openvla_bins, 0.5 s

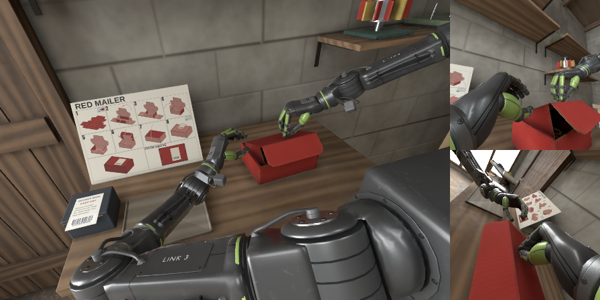R 203 -55 727, -27 76 58, -96 -28 -8, 0, tips 14 42 124, 21 50 126, 4 50 125, -12 51 122, -28 53 109. L 61 -23 709, 81 -16 56, 22 98 -5, 26, tips 15 -26 125, 21 -67 125, 4 -68 125, -12 -68 122, -28 -70 109. Base. Camera 1379, -8 -81 -57

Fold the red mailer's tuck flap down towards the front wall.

150 115 129 128 120 135 0 128 128 128 128 128 128 128 128 128 128 128 128 128 128 128 145 136 142 118 124 119 88 128 129 128 128 126 128 128 126 128 128 126 128 128 127 128 128 128 128
